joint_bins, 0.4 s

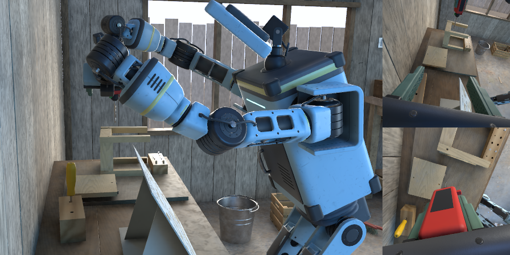R joints 140 38 -97 61 -76 110 -95, 578 -346 1201, -1 -2 -100, -88 -48 2, 42. L joints 107 21 -27 51 101 -103 -55, 623 162 1240, -2 -88 -48, -100 3 -2, 74. Torso joints 440. Base. Camera 666 1387 1405, -21 -96 -21, -98 21 2

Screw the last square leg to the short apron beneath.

128 128 128 128 128 128 128 69 128 128 128 128 128 128 128 171 128 132 85 128
